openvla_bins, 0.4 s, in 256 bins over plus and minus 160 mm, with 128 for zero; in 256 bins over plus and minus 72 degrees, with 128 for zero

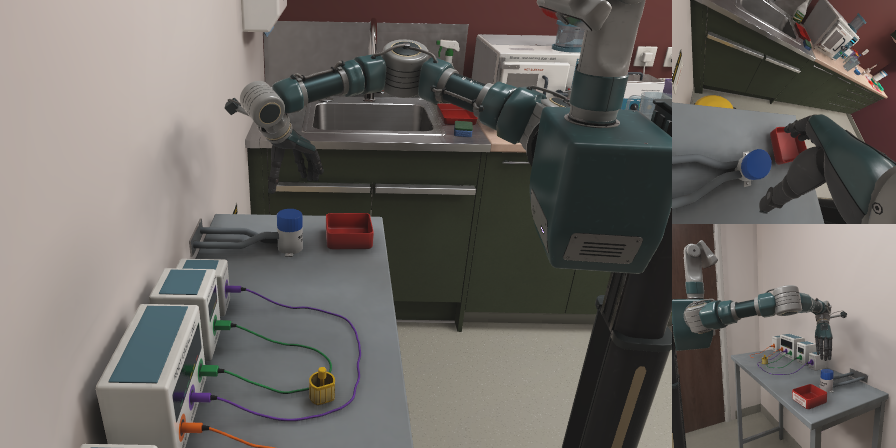R -103 -97 1308, -4 90 43, 58 -33 74, 96, tips 15 -12 123, 21 106 124, 4 106 125, -13 107 122, -28 104 102. Base. Camera 685, 2 -89 -45

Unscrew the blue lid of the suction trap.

128 123 133 129 132 129 255 128 128 128 128 128 128 128 128 128 128 128 128 128 128 128 128 128 128
